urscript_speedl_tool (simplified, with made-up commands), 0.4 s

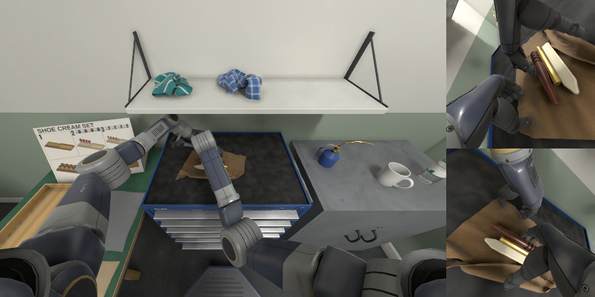R -60 557 433, -3 99 -15, 19 16 97, 96, tips 15 -10 124, 21 102 126, 4 103 126, -13 104 122, -28 102 104. L -105 572 547, 4 98 17, -100 5 -3, 47, tips 14 -16 125, 22 -77 126, 4 -78 125, -13 -77 122, -27 -80 109. Base. Head 0 46. Camera 1549, 0 72 70, 100 0 0

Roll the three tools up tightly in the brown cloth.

right: speedl(in_tool([0.001, -0.022, 0.003, 0.00, 0.00, 0.00]), a=5)
right: rq_move(0)
right: set_thumb([0.000, 0.000, 0.000])
right: set_index([0.002, 0.005, -0.003])
right: set_middle([0.000, 0.000, 0.000])
right: set_ring([0.000, 0.000, 0.000])
right: set_little([0.000, 0.000, 0.000])
left: speedl(in_tool([0.000, 0.000, 0.000, 0.00, 0.00, 0.00]), a=5)
left: rq_move(132)
left: set_thumb([0.000, 0.000, 0.000])
left: set_index([0.000, 0.000, 0.000])
left: set_middle([0.000, 0.000, 0.000])
left: set_ring([0.000, 0.000, 0.000])
left: set_little([0.000, 0.000, 0.000])
set_base([0.000, 0.000, 0.000])
set_head([0.00, 0.00])
